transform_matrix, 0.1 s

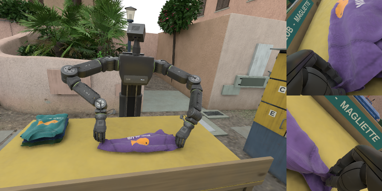R 531 -230 820, 7 -1 -100, 100 0 7, 0, tips 13 37 104, 18 45 106, 3 39 106, -11 38 102, -23 39 92. L 582 216 794, 0 -2 -100, -50 87 -2, 9, tips 12 -25 105, 18 -46 106, 3 -48 105, -11 -50 103, -23 -54 92. Base. Camera 1217 -182 1329, -92 22 -32, 21 97 7
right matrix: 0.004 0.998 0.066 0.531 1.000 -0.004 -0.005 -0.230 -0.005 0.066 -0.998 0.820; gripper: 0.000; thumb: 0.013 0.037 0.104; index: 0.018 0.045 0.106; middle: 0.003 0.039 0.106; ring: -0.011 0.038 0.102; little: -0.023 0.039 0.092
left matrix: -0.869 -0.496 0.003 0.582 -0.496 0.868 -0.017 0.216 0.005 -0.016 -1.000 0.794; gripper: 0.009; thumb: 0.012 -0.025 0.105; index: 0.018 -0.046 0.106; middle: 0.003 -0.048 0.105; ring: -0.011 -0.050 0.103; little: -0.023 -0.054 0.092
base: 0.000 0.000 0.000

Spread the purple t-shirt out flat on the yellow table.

right matrix: 0.004 0.998 0.064 0.531 1.000 -0.004 -0.004 -0.230 -0.004 0.064 -0.998 0.820; thumb: 0.018 0.072 0.083; index: 0.016 0.023 0.094; middle: 0.005 0.028 0.099; little: -0.023 0.040 0.092
left matrix: -0.869 -0.495 0.002 0.584 -0.495 0.869 -0.016 0.213 0.006 -0.015 -1.000 0.792; gripper: 0.000; thumb: 0.012 -0.032 0.105; index: 0.018 -0.040 0.105; middle: 0.003 -0.042 0.105; ring: -0.011 -0.044 0.103; little: -0.023 -0.048 0.092
